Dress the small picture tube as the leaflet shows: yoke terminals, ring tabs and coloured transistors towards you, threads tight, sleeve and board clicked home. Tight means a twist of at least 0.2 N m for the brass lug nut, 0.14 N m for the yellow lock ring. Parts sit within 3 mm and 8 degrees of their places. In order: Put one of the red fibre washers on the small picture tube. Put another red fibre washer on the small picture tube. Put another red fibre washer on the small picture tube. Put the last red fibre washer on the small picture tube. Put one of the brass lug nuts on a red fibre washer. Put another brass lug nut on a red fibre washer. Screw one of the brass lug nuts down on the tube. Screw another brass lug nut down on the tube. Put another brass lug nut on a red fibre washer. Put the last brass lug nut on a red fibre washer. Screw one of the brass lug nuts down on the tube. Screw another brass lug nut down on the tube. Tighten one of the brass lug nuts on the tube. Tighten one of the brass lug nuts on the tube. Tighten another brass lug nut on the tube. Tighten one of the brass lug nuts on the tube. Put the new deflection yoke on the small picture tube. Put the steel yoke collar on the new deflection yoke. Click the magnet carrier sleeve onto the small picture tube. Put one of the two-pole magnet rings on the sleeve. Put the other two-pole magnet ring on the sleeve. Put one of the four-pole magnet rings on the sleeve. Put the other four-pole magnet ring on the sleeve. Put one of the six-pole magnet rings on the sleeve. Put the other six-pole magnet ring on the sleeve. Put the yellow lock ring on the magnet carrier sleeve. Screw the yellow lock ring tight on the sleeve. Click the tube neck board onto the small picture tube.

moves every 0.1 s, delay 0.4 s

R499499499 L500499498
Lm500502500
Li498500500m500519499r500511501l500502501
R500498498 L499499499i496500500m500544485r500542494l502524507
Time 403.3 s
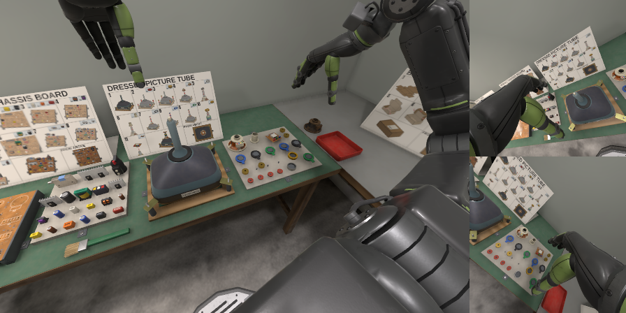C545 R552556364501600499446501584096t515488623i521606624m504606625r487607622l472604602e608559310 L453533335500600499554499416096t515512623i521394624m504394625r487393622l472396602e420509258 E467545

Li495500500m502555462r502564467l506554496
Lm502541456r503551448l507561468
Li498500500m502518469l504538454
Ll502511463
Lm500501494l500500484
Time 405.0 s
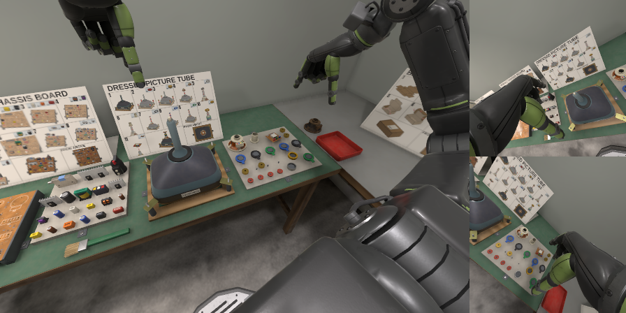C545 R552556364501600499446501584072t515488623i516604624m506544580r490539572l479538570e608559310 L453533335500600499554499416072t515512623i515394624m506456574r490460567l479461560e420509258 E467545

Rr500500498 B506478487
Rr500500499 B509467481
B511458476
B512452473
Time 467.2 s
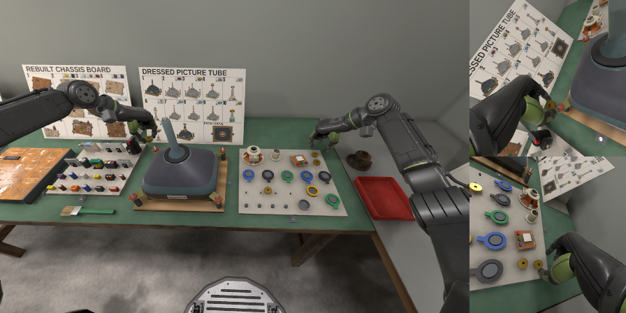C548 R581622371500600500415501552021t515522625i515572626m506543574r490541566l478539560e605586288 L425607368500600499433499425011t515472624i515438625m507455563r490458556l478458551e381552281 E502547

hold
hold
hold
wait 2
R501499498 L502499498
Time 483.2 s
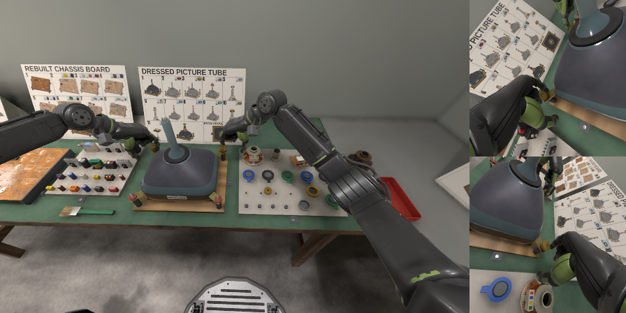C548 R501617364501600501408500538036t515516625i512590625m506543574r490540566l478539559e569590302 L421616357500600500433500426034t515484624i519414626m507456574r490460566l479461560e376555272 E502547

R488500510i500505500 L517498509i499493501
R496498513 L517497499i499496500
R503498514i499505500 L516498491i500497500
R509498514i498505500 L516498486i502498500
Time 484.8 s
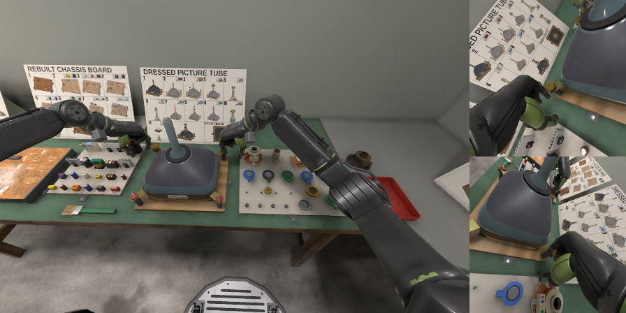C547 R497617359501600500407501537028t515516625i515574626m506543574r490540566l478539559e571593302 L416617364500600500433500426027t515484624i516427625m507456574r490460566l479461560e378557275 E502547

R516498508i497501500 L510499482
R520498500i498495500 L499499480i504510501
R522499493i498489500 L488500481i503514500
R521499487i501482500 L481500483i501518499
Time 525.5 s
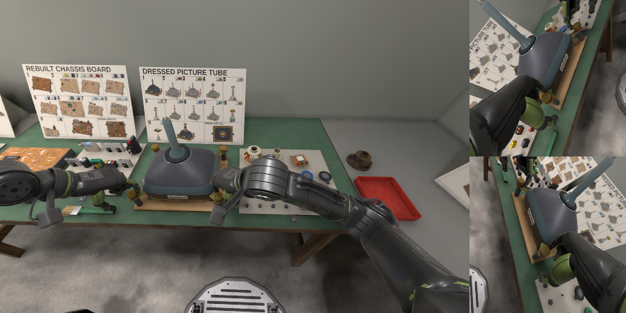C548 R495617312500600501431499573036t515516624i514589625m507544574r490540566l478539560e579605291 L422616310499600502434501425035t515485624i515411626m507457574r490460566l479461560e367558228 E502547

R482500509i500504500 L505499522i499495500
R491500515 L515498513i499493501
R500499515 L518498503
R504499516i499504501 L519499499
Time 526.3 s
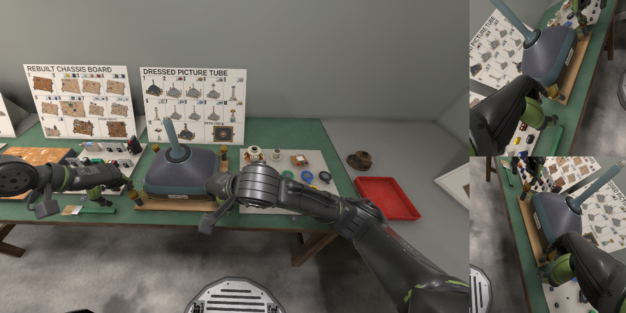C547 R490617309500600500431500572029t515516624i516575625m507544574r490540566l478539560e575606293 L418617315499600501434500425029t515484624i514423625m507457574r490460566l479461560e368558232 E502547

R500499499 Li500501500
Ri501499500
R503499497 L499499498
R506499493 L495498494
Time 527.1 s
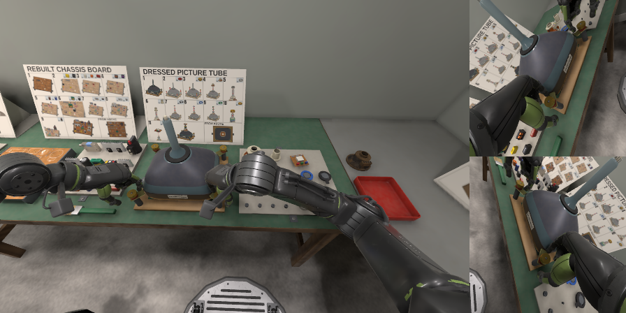C547 R490617314500600501431500573030t515516624i515578626m507544574r490540566l478539560e575605293 L423617316499600501434500425030t515485624i515422625m507457574r490460566l479461560e367558234 E502547

R514499494i500492499 L491499483i501514499
R517499490i500491499 L484499483i501518499e504505475
R512499485 L479499494i499520499e503506485
R501499480i500499500 L481499513
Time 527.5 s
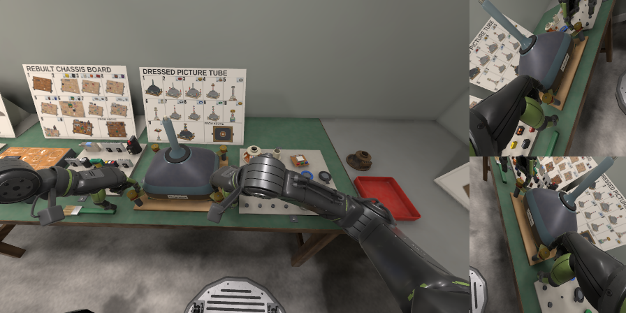C547 R494617313500600501431500573033t515516624i515584626m507544574r490540566l478539560e578605292 L422616312499600502434501425035t515485624i514412625m507457574r490460566l479461560e367558230 E502547

R490500481i500503501 L492500523i499498500
R480501487 L506500523i499494501
R477500497 L515499514
R479499507 L517498503i500496500
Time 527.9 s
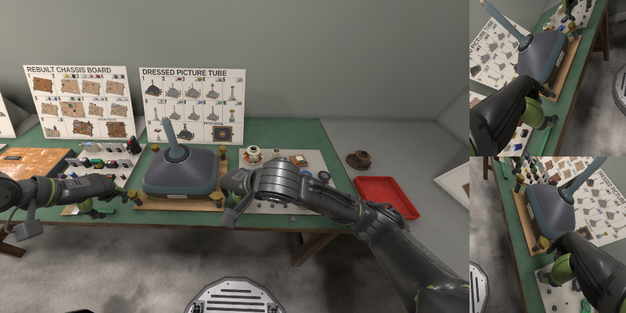C547 R499617310500600501431499573029t515516624i515574624m507544574r490540566l478539560e583605290 L416616307499600502433501425028t515485624i516427625m507457574r490460566l479461560e368560223 E502547

R488499513e490494508 L517498494i501497500
R501498515 L517499487
R509498513 L514499484
R509498510 L506499484i503508500
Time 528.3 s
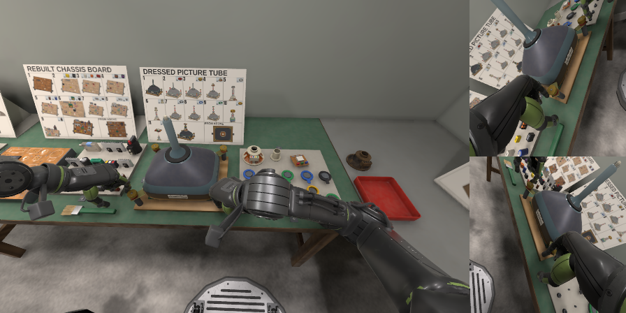C547 R491617305501600501431500573030t515516624i515577625m507544574r490540566l478539560e573607292 L418616315499600501434500425029t515484624i514424625m507457574r490460566l479461560e367558232 E502547

R511499510 L498499484i502510500
R512500508 L493500482i501512500
R513500504i498492499 L487500485i500512500
R513500500i499491499 L481499494i499503500
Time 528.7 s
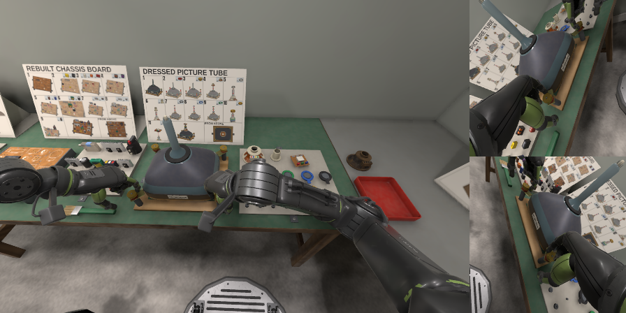C547 R490617310500600500431500572031t515516624i516579626m507544574r490540566l478539560e574605293 L423616312499600502434501425034t515484624i514414625m507457574r490460566l479461560e367558231 E502547

R514499495i500490499 L481499508i499498500
R517499490i501491500 L485499520i499496500
R513500485i502492500 L495499524
R503500480i501500500 L506498522
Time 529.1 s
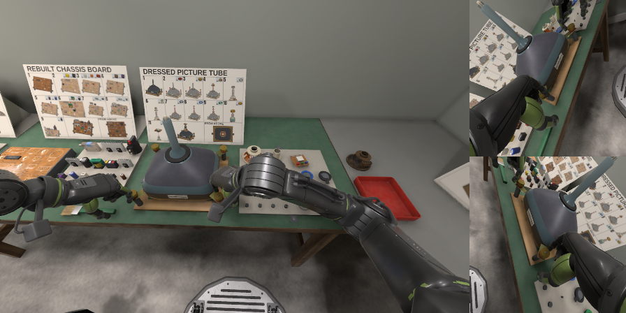C547 R494617313500600501431500573033t515516624i514584626m507544574r490540566l478539560e579604293 L420616306499600502434500425029t515485624i516425625m507457574r490460566l479461560e368559223 E502547

R490500480i500504500 L513499514
R479500485 L516499502
R476499495 L515499494
R479498507 L513499492
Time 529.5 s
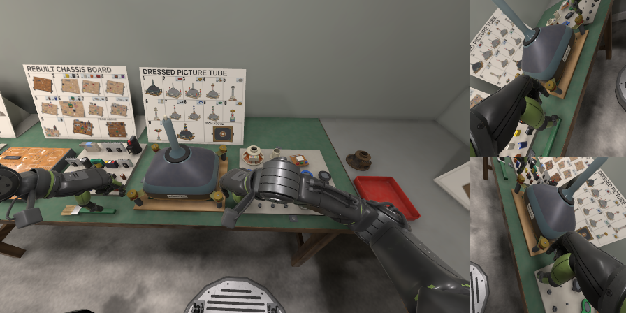C547 R500617310500600501431499573028t515516624i514573625m507544574r490540566l478539560e584605290 L414616313499600501434500425030t515485624i515423625m507457574r490460566l479461560e368559227 E502547

R489499514 L513499491
R501499515 L512499488i503505500
R508499513 L508499486i503507500
R509499511i500501500 L502499486i503509500e502504487
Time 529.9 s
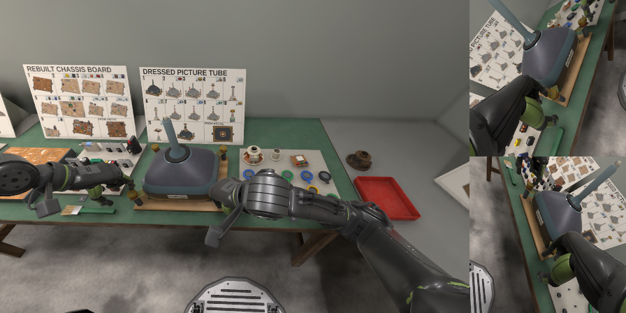C547 R492617304501600501431500573030t515516624i515577625m507544574r490540566l478539560e575607292 L419616315499600502434500425030t515484624i513421625m507457574r490460566l479461560e367558232 E502547

R507499512 L497500485i501511499
R501499514i498498500 L493500483i500512499
R498499511i497496500 L487500487i499510499
Ri499497500 L481499496i499500500
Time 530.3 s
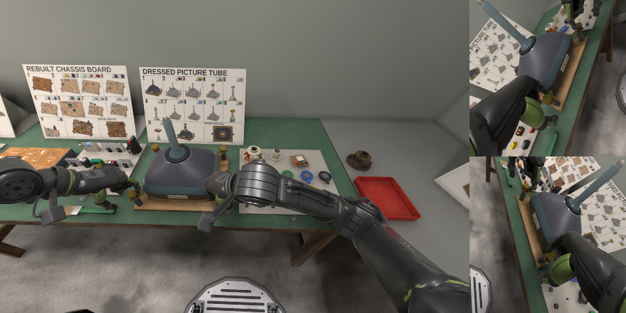C547 R490617310500600500431500572031t515516624i517579625m507544574r490540566l478539560e575605293 L423616311499600502434501425033t515485624i515416626m507457574r490460566l479461560e367558230 E502547

Ri500499500 L480499508i499496501
Ri501500500 L485499519i499495501
R500500500 L495499524
L507499523
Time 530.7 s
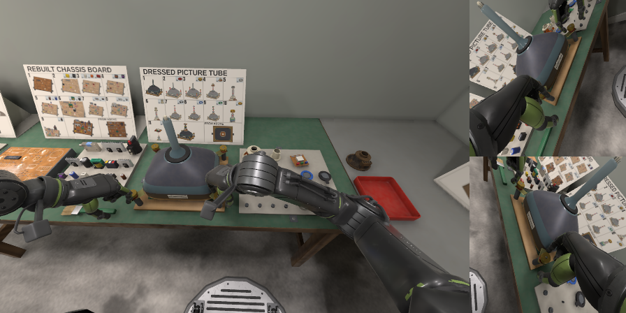C547 R490617315500600501431500573030t515516624i515578625m507544574r490540566l478539560e574604294 L420616306499600502434501425028t515485624i516427625m507457574r490460566l479461560e368559223 E502547

R501500500 L514499514
L516499502
L515499494
L513498492
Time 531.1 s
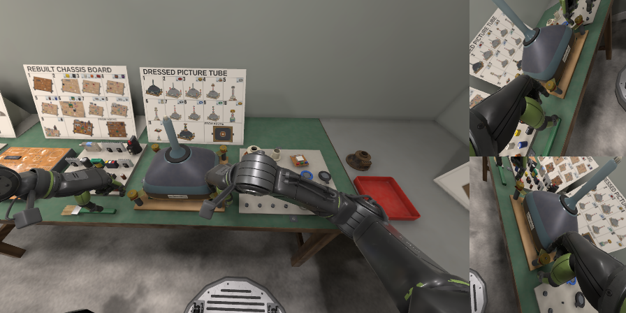C547 R490617315501600501431500573030t515516624i515577625m507544574r490540566l478539560e574604294 L414616312499600501434500425030t515485624i515423626m507457574r490460566l479461560e368559227 E502547

L514498490i502500500
L513499488i503504500
L508499486
L502500486i502509499
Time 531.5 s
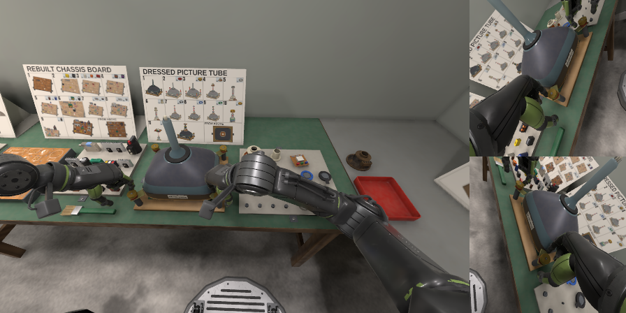C547 R490617315500600501431500573030t515516624i515578625m507544574r490540566l478539560e574604294 L419617315499600501434500425030t515485624i513422626m507457574r490460566l479461560e367558232 E502547

L496500485i501510499e503506483
L492500483i500509499e503506477
L487499487
L481499495i499499500
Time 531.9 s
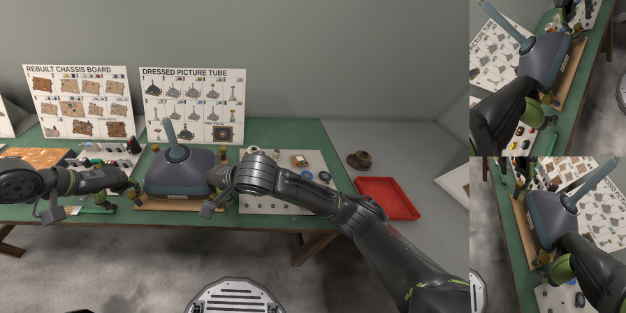C547 R490617315500600501431500573030t515516624i515578625m507544574r490540566l478539560e574604294 L423616312499600502434501425033t515485624i515416626m507457574r490460566l479461560e367558231 E502547

L481499508i499496501
L486499520
L495499525
L506499523
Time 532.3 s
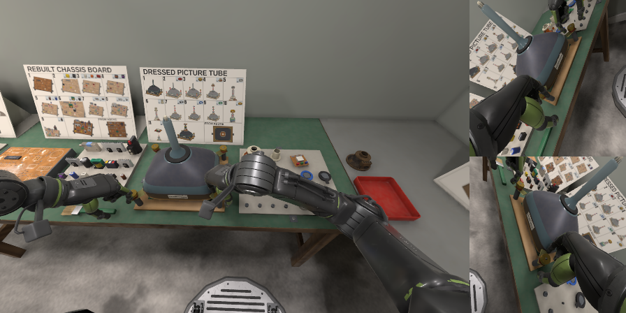C547 R490617315501600501431500573030t515516624i515578625m507544574r490540566l478539560e574604294 L420616306499600502434501425028t515485624i516427625m507457574r490460566l479461560e368560223 E502547

L514499514
L516498501
L515498494
L514499492
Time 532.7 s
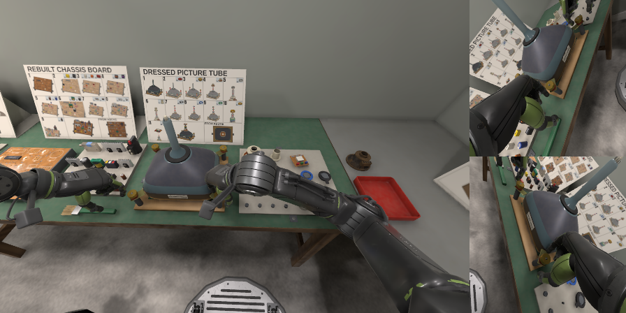C547 R490617315500600501431500573030t515516624i515578625m507544574r490540566l478539560e574604294 L414617313499600501433500425030t515485624i515423626m507457574r490460566l479461560e368559227 E502547

L514500495
L514500501
L509499504i502506499
L504499503
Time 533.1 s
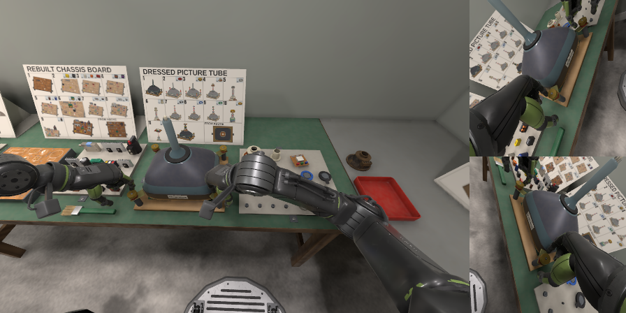C547 R490617315500600501431500573030t515516624i515578625m507544574r490540566l478539560e574604294 L419616315499600502434500425031t515485624i514421626m507457574r490460566l479461560e367558232 E502547

Li500501500
L501499499i500498500
hold
R501496499 L501494499i500499500
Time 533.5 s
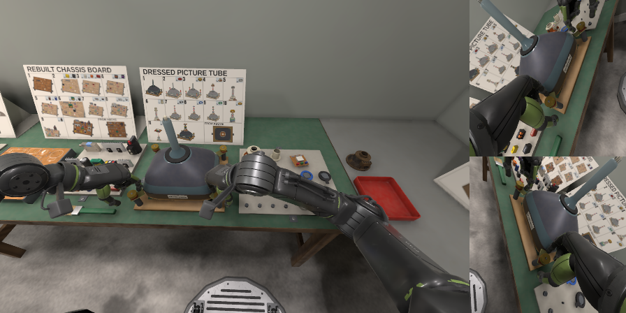C547 R490617315500600501431500573030t515516624i515578625m507544574r490540566l478539560e574604294 L424616316499600501434500425030t515485624i515423626m507457574r490460566l479461560e367558236 E502547

R501490499 L501486500
R501484499 L501479500
R501480500 L501477499
R501480500e495487511 L501480499
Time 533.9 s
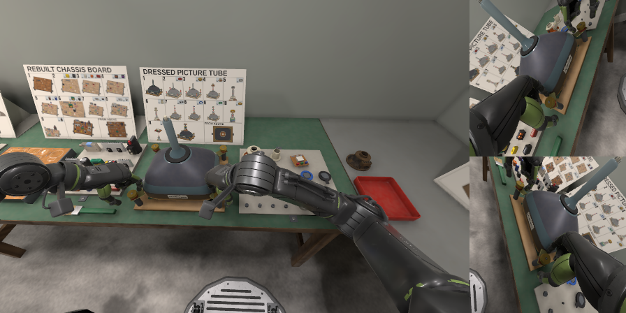C547 R490617315501600501431500573030t515516624i515578625m507544574r490540566l478539560e574604294 L424616316499600501434500425030t515485624i515422625m507457574r490460566l479461560e367558236 E502547

R501484499e498486510 L501486500
R501488499e500486509 L500491500
R500491500e502488507
R501495500e502492505
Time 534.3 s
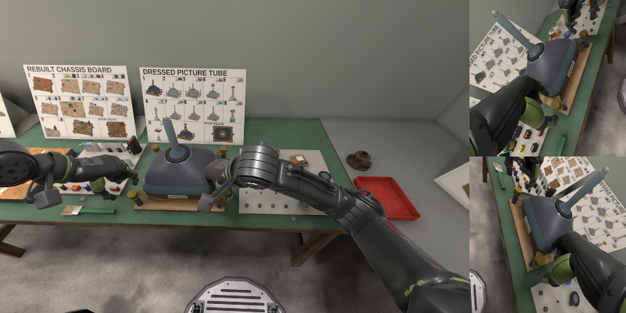C547 R490610315500600501431500573030t515516624i515578625m507544574r490540566l478539560e572602296 L424608316499600502434501425030t515485624i515422625m507457574r490460566l479461560e367558235 E502547

Re501496502
hold
hold
hold
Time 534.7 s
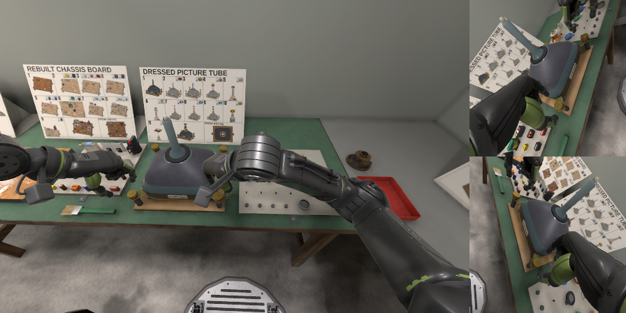C547 R490605315500600501431500573030t515516624i515578625m507544574r490540566l478539560e572596300 L424605316499600501434500425030t515485624i515422625m507457574r490460566l479461560e367558235 E502547

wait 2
Lt500503501i500496501m499500505
Lt500511501i503487501m499498521
Lt500520500i505478500m498476542
Lt501523498i506479498m500445544
Lt501517498i506488499m501446529
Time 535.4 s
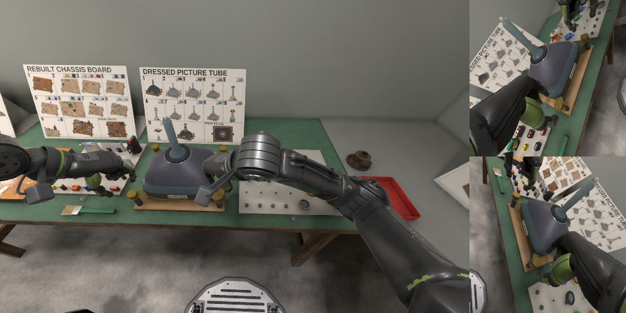C547 R490605315501600501431500573030t515516624i515578625m507544574r490540566l478539560e573595301 L424605316499600501434500425030t515485624i515422625m507457574r490460566l479461560e367558235 E502547

Li504493498m502461508
Lt500503499m501483500
hold
hold
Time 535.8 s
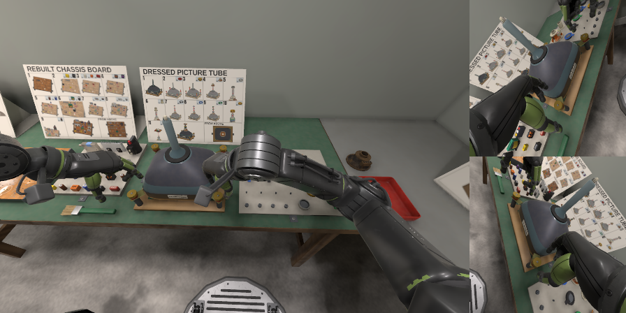C547 R490605315501600501431500573030t515516624i515578625m507544574r490540566l478539560e573595301 L424605316499600501434500425090t515509624i522397625m505411625r490460566l479461560e367558235 E502547

Rt500497501i501504501m499500505 Lm500499500
Rt500489501i503513502m498505523
Rt500479500i505522500m498528544
Rt500477498i504519499m501551544
Rt500483497i502514497m502552527
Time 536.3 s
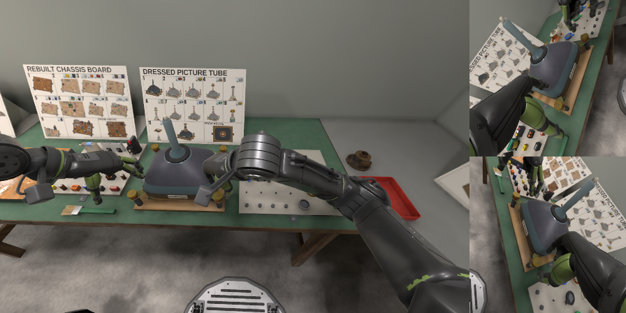C547 R490605315501600501431500573030t515516624i515578625m507544574r490540566l478539560e573595301 L424605316499600501434500425096t515512623i523398626m506394625r490460566l479461560e367558235 E502547

Ri504507498m501537507
Rm500518500
hold
hold
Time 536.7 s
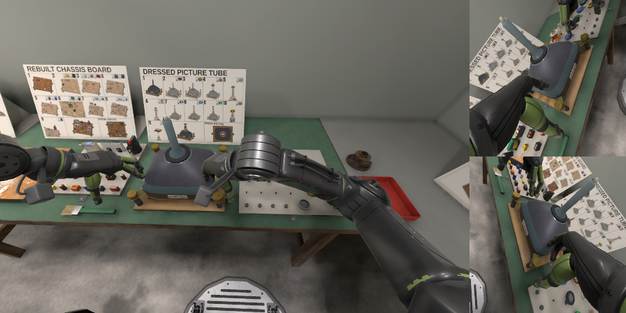C547 R490605315501600501431500573072t515497625i520599626m506568618r490540566l478539560e573595301 L424605316499600501434500425096t515512623i523398626m506394625r490460566l479461560e367558235 E502547

Rm500501500
hold
hold
hold
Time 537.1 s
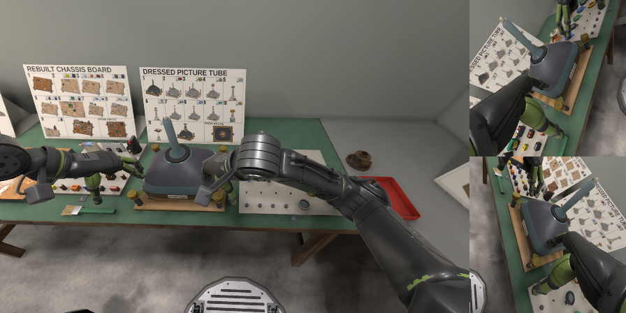C547 R490605315500600501431500573096t515488623i524602625m506606625r490540566l478539560e573595301 L424605316499600501434500425096t515512623i523398626m506394625r490460566l479461560e367558235 E502547

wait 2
R500499500500497500500t500513502i500495500m500493500 L502499500500497500500t500488502i500505500m500507500
R500499500500494500500t500518502i500490500m500488500 L502499501500494500500t500483502i500509500m500512500
R501499500500491500500t500516501m500488500 L503499501500491500500t500484501m500512500
R500499500500488500500t500512500m500488500 L503500501500489499500t500489500i501504498m500512500
R500499500500485501500t500512500i500493499m500488500 L503500502500486499500t500489500i501506499m500512500
R500499500500483501500t500514500i500489500m500488500 L503501503500484500500t500486500i500510500m500512500
R500500501500482500500t500512500i500489500m500488500 L504503502499484500500t500488500i500512500m500512500
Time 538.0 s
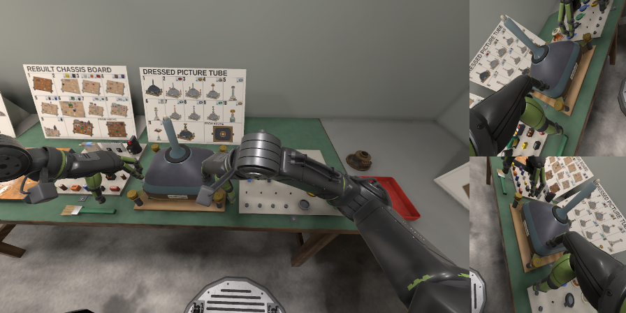C547 R490605315501600501428500570085t515498624i523596627m506600625r490540566l478539560e573595301 L424605316499600501437500422085t515503625i523404627m506401625r490460566l479461560e367558235 E502547

R499500501500481500500t500504500i500489500m500488500 L503507502499486500500t500490500i500511500m500512500
R500500501500481500500t500501500i500489500m500495500 L502516501500492500500t500498500i500512500m500507500
R500500500500482500500t500502500i500495500m500495500 L501522500t500498500i500505500m500505500
R500500500500482500500t500499500m500499500 L501520500t500498500i500505500m500503500
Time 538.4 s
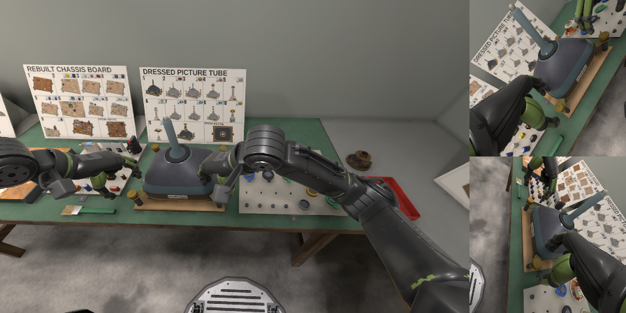C547 R489605315500600501415500553056t515515625i523586626m506585625r490540566l478539560e576594300 L425606317500600501454501411057t515487625i524413626m506416625r490460566l479461560e367557236 E502547

R500500500499481500500t501509498i500496499m500493499r500500499l500500499 L501514500500500500500t500491498i499504499m500505499r500500499l500500499
R500500500499481500500t500501500i500499500m500499500r500499500l501500500 L501507499t500499500i500502500m500501500r500500501l500501500
R500501500500482500500t501512498i500493499m500495499r500500499l501500499 L501503499t500501500i500501500r500500501
R499503500500483500500t500497500i500500501m500501500r500500501l501500500 L501501500m500499500
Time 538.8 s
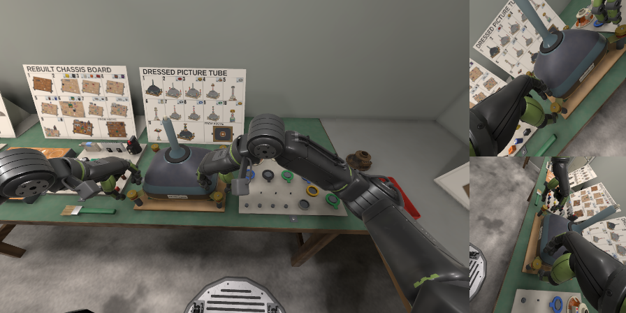C547 R489606315500600501404500527039t515520625i523573626m506575625r490540566l478539560e578593300 L425612318500600500466500406037t515479625i524427626m506427625r490460566l479461560e367557238 E502547

R499506501500486500500t500498500i501500500
R500514501500492500500i500501500m500501501l500500501 Lr500500499
R501522500t500498501
R501521499
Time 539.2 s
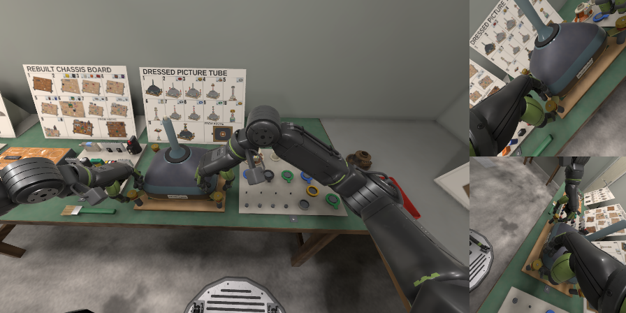C547 R488606316500600500400500499031t515525624i524571625m506570625r490540565l479539559e577592301 L425617318500600500466500406032t515476624i524429625m506430625r490460566l479461560e367557239 E502547

R500514499
R500507500
R501504500
hold
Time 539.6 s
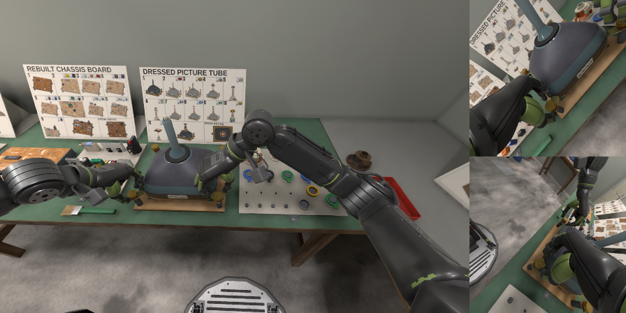C547 R488612316500600500401500486032t515523624i524570625m506571625r490540566l479539560e576594300 L425617318500600500466500406033t515477624i524430625m506429625r490460566l479461560e367557239 E502547

hold
hold
hold
hold
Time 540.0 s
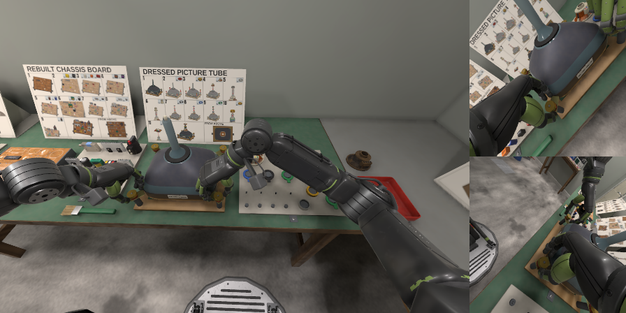C547 R488617316500600500401500486033t515523624i524570625m506570626r490540566l479539560e576596299 L425617318500600500466500406033t515477624i524430625m506429625r490460566l479461560e367557239 E502547

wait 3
L500499499t500495500i500505500m500504500
hold
L500499499t500495500i500505500m500504500
Lt499500500i500506500m500504500
Lt500501500i500505500m500504500
Li500506500m500504501
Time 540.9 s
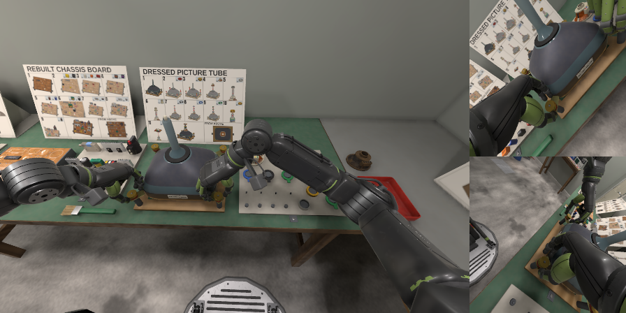C547 R488617316500600500401500486033t515523624i524570625m506570626r490540566l479539560e576596299 L425617318500600500466500406028t515475625i524432626m506431625r490460566l479461560e367557239 E502547

Li500501500m500504501
Lm500505500
Lm500506499
Lt500493499i499505499m500504498
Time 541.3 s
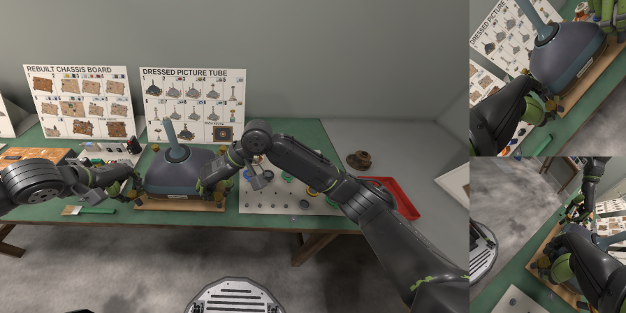C547 R488617316500600500401500486033t515523624i524570625m506570626r490540566l479539560e576596299 L425617318500600500466500406022t515475625i524438626m506436625r490460566l479461560e367557239 E502547

Lt501481495i498510497m500508496r500499498l500499498
Lt502471490i498515495m499513493r500500497l501500497
Lt502476492i498512495m499511494r500500497l501500497
Lt502479493i498511496m499511495r500500497l501499497
Lr500500497l501500497
L501498499500505500500r500500497l500500498
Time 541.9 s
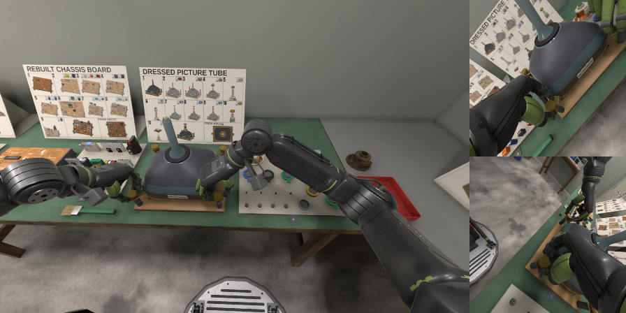C547 R488617316500600500401500486033t515523624i524570625m506570626r490540566l479539560e576596299 L425617318500600500466500406018t515473625i524440626m506440626r490460565l479461559e367557239 E502547

L501498499500511500500m500510495r500500497l500500498
L501498499500514500500
L501498499501514500500r500499497l500499498
L501498499501514500500
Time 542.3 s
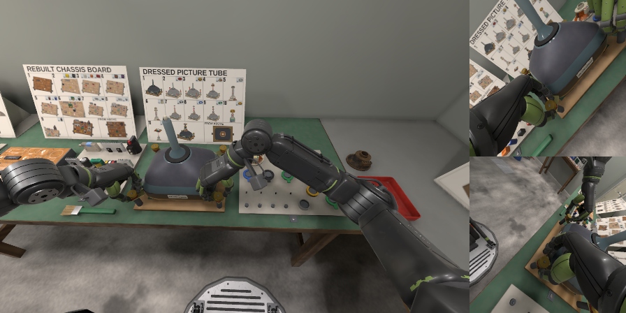C547 R488617316500600500401500486033t515523624i524570625m506570626r490540566l479539560e576596299 L425617318500600500466500406017t515472624i524441625m505441625r490460561l479460555e367557239 E502547

L501498499500514501500t499478493i498513496
L502498499500514501500t498475492i498514495m500511495r499499499l500499499
L502498499500514500500t498473490i497516493m500512494
L502498499500514500500t498471489i497517493m500513494r499499499l500499499
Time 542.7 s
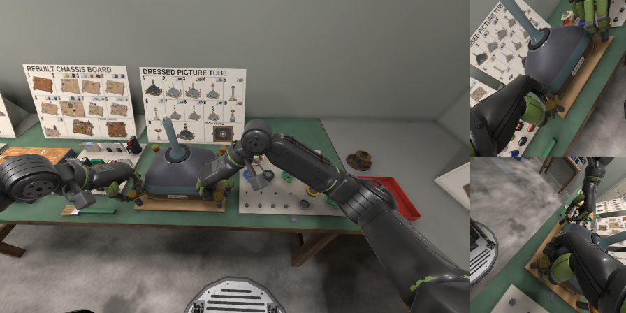C547 R488617316500600500401500486033t515523624i524570625m506570626r490540566l479539560e576596299 L425617318500600500449500414016t517472624i524440626m505441625r491460558l479460553e367557238 E502547

L501498499500514500500r500498499
L501498499500514500500t497471489i497516494
L502498499500514500500
L502498499500511500500
